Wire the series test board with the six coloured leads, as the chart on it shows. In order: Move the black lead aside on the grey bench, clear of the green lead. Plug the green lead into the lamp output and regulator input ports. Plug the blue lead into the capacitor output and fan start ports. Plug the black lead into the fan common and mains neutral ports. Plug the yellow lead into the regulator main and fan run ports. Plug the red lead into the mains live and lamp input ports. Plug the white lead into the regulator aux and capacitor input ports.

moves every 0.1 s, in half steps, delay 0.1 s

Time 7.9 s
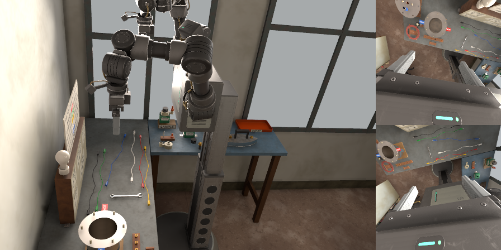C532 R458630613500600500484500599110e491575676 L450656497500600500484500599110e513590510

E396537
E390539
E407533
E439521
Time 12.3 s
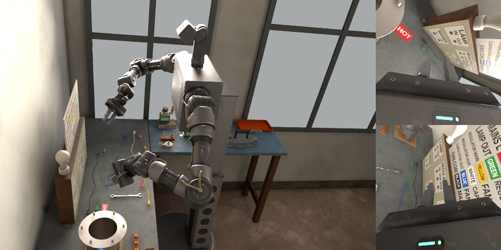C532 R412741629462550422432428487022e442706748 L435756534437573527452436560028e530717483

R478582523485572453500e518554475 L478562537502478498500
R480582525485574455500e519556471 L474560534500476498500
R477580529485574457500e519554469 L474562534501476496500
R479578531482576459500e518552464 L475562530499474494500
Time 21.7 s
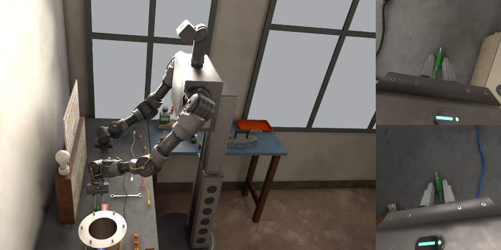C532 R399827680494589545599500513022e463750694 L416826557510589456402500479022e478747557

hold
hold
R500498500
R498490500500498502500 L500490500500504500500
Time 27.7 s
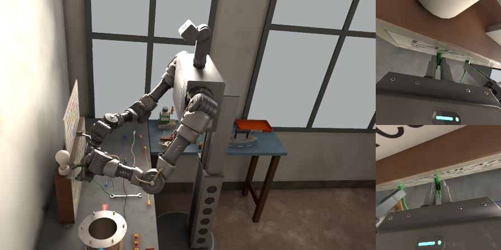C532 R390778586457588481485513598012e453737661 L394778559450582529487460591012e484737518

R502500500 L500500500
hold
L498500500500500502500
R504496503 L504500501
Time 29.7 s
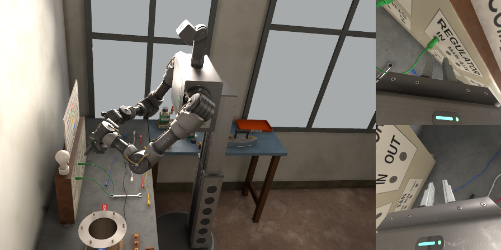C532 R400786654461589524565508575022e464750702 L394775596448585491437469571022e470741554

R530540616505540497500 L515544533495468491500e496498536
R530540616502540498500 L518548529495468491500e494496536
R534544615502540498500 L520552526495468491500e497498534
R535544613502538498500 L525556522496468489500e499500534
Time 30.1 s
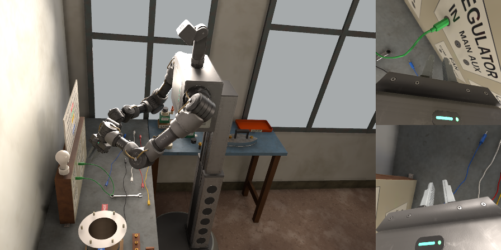C532 R406794677471589535584505555022e471751715 L397784603457587477421476557022e469740562

R537544613503538496500 L530558517496468487500e502500537
R539546614501538496500 L534562514496466487500e504500537
R539548612501538496500 L537568508496466487500e509504534
R539550610502538498500 L542570505498466486500
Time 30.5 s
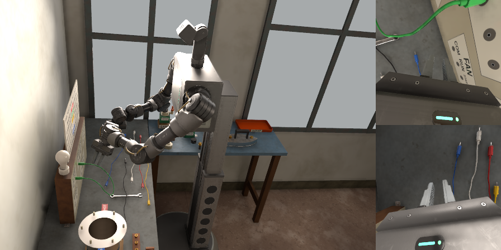C532 R413803700484589542595503531022e481751725 L403796606471589466409485537022e469740570

R539552610502538498500 L549576500501466484500
R538552603502536498500 L551578496501466484500
R534552591500532498500 L552576490500470486500
R529546571500526498500 L546568489502474488500
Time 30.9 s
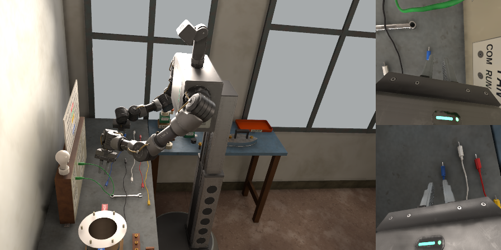C532 R421813721497589545600501506022e490752730 L413811606490591461401495515022e471741576

R518534541500516498500 L530546491501484492500
R505518517 L511524496
L500508498
L500504500502500500500
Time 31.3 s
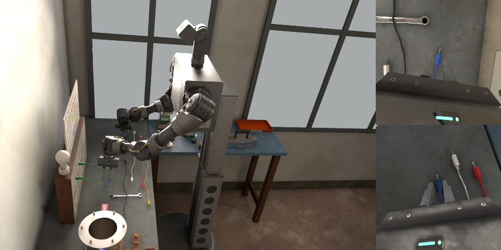C532 R424820729502589545600500496022e494753729 L418820604498592460400500505022e473742579

R500500498 L500500500
hold
hold
hold
hold
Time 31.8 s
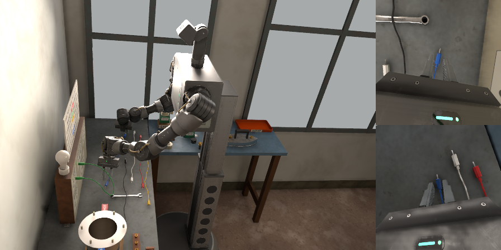C532 R424820729502589546600500496022e494753729 L418820604498592461400500505022e473742579

hold
R502498498
hold
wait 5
R498510500 L500510500502500500500e491492503
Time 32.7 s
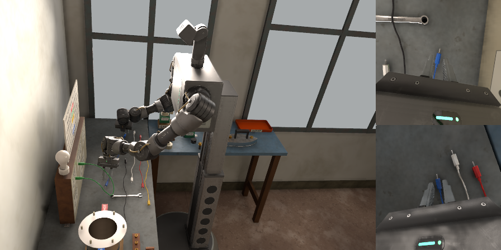C532 R424819729502589546600500496022e494753729 L418820604498592461400500505022e473742579

R498522500 L498522500504500499500
R498530500500502500500 L498530500504500499500
R498530500 L500530500
R498522500 L500520500502500500500
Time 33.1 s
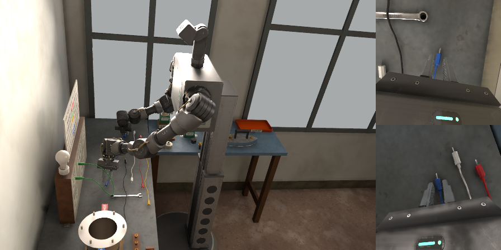C532 R424824729502589546600500495022e493753727 L418824604499593463400500505022e471740580

R500514500 L500512500
R500506500 L500506500
R500504500500500500478 L500504500500500500478
hold
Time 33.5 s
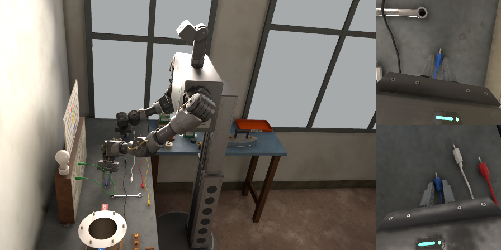C532 R423827729502589546600500495022e492754726 L418827604499593464400500505022e470739582

hold
hold
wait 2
R500498500 L500498500
R500490498500496500500 L500490502502502502500
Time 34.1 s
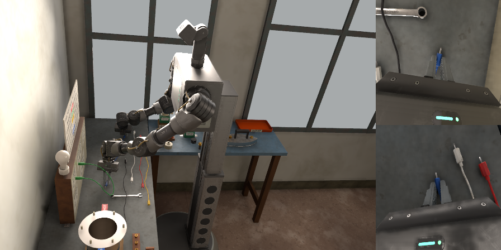C532 R423827729502589546600500495012e492754725 L417827604499593463400500505012e470739582

R501478496500490500500 L500480502502506502500
R500464488500476500500 L499470504501518506500
R497454479500462500500 L499464508501530508500
R494448465500450500500 L500464514502540511500e530530454
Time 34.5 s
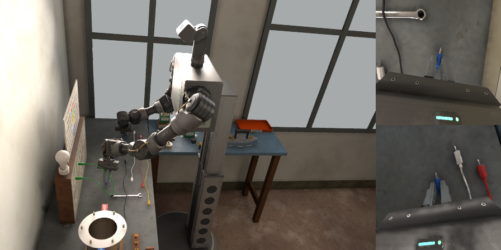C532 R423823728499589546600500502012e494753728 L417823605495593464401498510012e472741578

R491446454500444500500 L497468520504544513500
R487446441500440500500 L498472526504546513500
R486448435500440500500 L496476528506548513500
R485450431500440500500 L493480531506546513500
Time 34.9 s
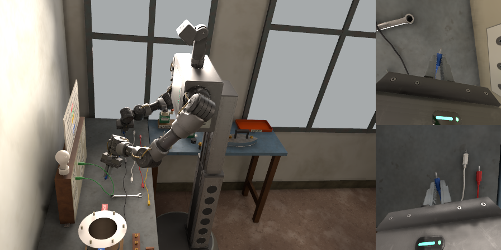C532 R422812719482589542592500539012e497750736 L417817609477593470408490538012e477746569

R483448426500440500500 L493482531508546511500
R482448420500440498500 L490482535509546509500
R479448416498442500500 L490484535511546510500
R478450411498444500500e503524456 L488486539511544510500
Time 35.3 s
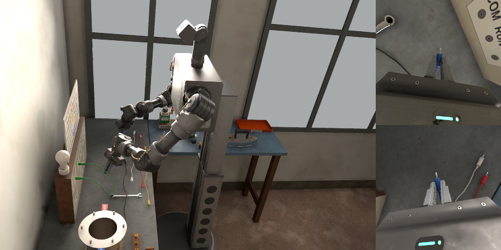C532 R418802705467589532569500573012e496749738 L416813615462591484426480564012e476745561

R476448409500446500500e501528441 L488488537511544508500
R472448406500446500500 L484488540511542506500
R467448404500446500500 L480490539511542506500
R462450399500446500500 L473490540513542506500e465470488
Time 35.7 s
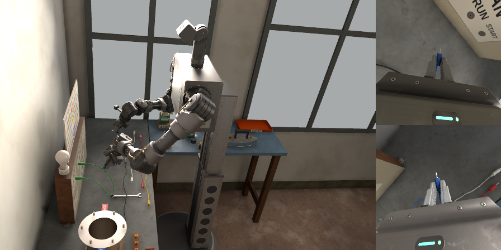C532 R414792687458589517537500593012e496754727 L413810623455589503450471581012e471741556

R454450397500450500500 L467492539514540504500e464468494
R443454398500454500500 L456494537512536504500e465468506
R431458402500458500500 L444498534510532502500
R420470418500468502500 L427500523508524501500
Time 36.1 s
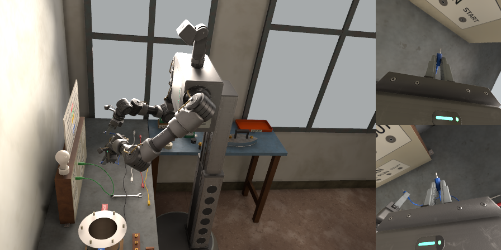C532 R405782667455589501502500600012e492759704 L407809631456587523474463589012e464736555

R418484442500480502500 L421504510506516501500
R434496469500490502500 L435504502
R456500485 L456502497
R480500497 L480500497
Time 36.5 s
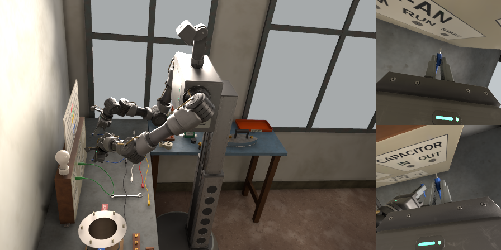C532 R389778654455589494486500599012e478757690 L392810634459585532486459590012e458730562

R494498499
hold
hold
hold
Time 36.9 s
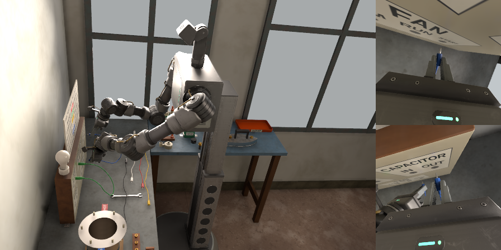C532 R387778653455589493485500599012e476756690 L390809633458585532486459590012e457729564

hold
L500500500
hold
L500500500500502500500
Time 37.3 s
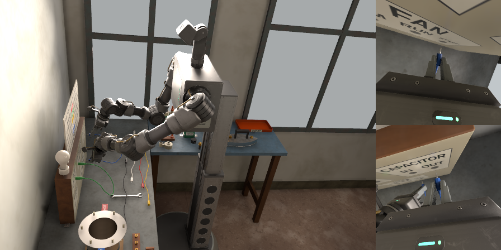C532 R386778653455589493485500599012e476756690 L390810633458585532486459590012e457729564

hold
hold
hold
R500500500
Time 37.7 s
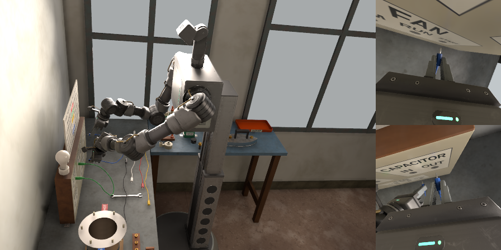C532 R387778653455589493485500599012e476756690 L390810633459585532487459590012e457729564

R494500499500498498500 L492500499
R488500498 L486500498
R486500498500498498500 L482498497500502500500
R486500498 L486498498
